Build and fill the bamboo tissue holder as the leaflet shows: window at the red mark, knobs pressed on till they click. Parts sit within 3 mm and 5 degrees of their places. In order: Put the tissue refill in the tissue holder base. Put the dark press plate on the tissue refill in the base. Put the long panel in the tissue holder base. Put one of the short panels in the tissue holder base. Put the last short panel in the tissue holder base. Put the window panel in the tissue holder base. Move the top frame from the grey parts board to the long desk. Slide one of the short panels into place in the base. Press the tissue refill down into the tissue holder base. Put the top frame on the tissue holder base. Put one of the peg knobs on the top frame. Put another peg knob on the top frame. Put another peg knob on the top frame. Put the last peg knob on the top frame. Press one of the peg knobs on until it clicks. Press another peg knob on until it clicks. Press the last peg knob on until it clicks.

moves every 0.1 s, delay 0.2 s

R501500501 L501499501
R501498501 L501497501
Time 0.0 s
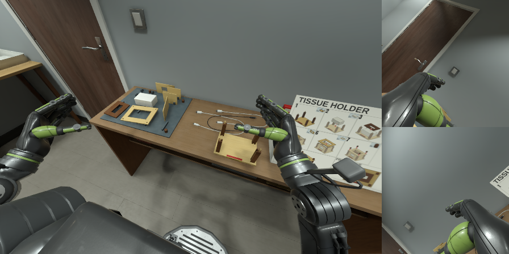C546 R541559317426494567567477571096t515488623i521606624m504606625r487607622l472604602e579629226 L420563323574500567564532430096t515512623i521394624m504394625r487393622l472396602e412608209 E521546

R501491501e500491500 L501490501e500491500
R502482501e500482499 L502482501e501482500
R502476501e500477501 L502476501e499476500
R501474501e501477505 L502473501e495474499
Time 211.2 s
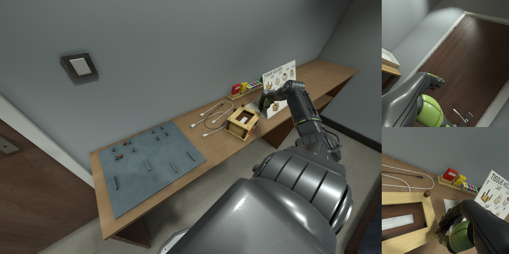C546 R606625407499600502495498600009t514534624i523557626m507558625r490543556l478542551e597588309 L378563203476500597592532522096t515512623i521394624m504394625r487393622l472396602e474608142 E460545

R498501500
R498502500
R498503500
R498504500
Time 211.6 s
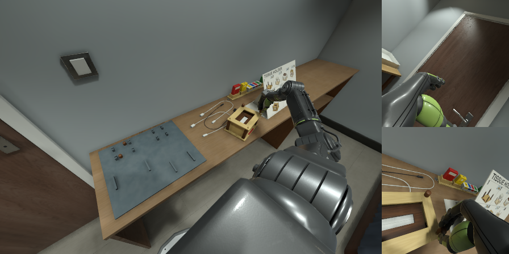C546 R606626407499600502495498600009t514534624i523557626m507558625r490543556l478542551e597589309 L378563203476500597592532522096t515512623i521394624m504394625r487393622l472396602e474608142 E460545

R498504500
R499503501t505516495i498489496m499493497
R499503500
R499502500
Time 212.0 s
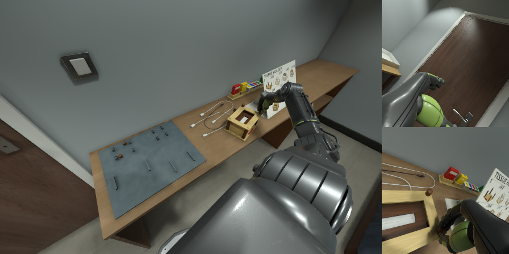C546 R605628407500600502495498600009t514534624i523557625m507558625r490543556l478542551e597589309 L378563203476500597592532522096t515512623i521394624m504394625r487393622l472396602e474609142 E460545

hold
hold
R498499500
Rt502517494
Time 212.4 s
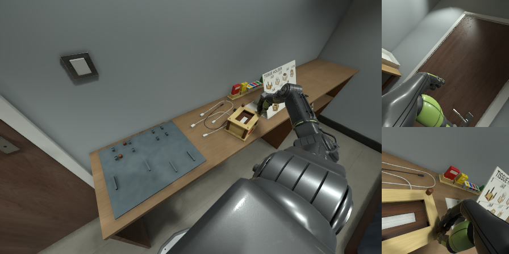C546 R606629407499600502495498600009t516533624i524557626m506557625r490543556l478542551e596590309 L378563203476500597592532522096t515512623i521394624m504394625r487393622l472396602e474608142 E460545

hold
Rt501509498i499494498m500497499
Rt501500500i500501500m500499500
Rt500498500i500502500m500502500
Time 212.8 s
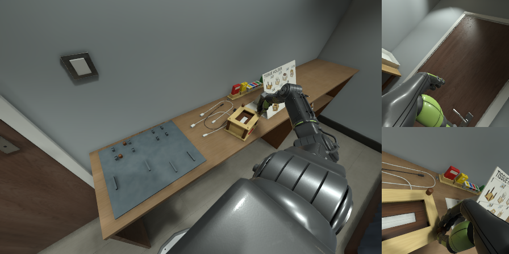C546 R605629407499600502495498600009t516533624i524557626m506557625r490543556l478542551e596590309 L378563203476500597592532522096t515512623i521394624m504394625r487393622l472396602e474608142 E460545

Rt501496500i500504500m500504500
Rt500494500i500509500m500508500r500499502l500499501
Rt500494500m500508500r500496503l500500503
Rt499498500i500505500m500505500r500499505l500499504
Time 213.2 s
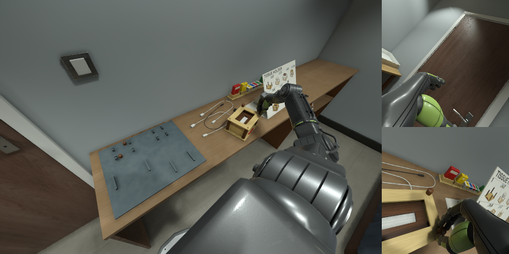C546 R605629407499600502495498600015t516530624i524560626m506560625r490543556l478542551e596590309 L378563203476500597592532522096t515512623i521394624m504394625r487393622l472396602e474608141 E460545

Rr500499503
R499492500r500501505l501497504
R499480500t500501500l501498503
R499477501r500501503l501499503
